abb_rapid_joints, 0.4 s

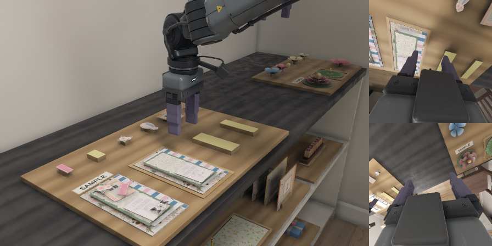R joints 4 0 -7 98 0 -101 7, 450 -196 1066, 0 0 -100, 0 -100 0, 94. L joints -28 -2 11 96 -8 -68 22, 229 295 885, 0 0 -100, 42 -91 0, 63. Torso joints 727. Base. Camera -410 716 1224, 76 -51 -40, -55 -84 1
T_ROB_R: MoveAbsJ [3.7,-0.4,-7.1,97.7,0.2,-101.4,6.9], vmax, fine, tool0;
T_ROB_R: g_MoveTo 94.0;
T_ROB_L: MoveAbsJ [-27.6,-2.3,10.7,96.0,-8.2,-68.2,22.1], vmax, fine, tool0;
T_ROB_L: g_MoveTo 62.5;
Set_torso [727.2];
Set_base [0.0,0.0,0.0];

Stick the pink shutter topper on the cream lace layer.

T_ROB_L: MoveAbsJ [-14.5,-0.1,2.4,87.0,-1.5,-72.4,24.7], vmax, fine, tool0;
Set_base [-0.2,0.0,0.0];
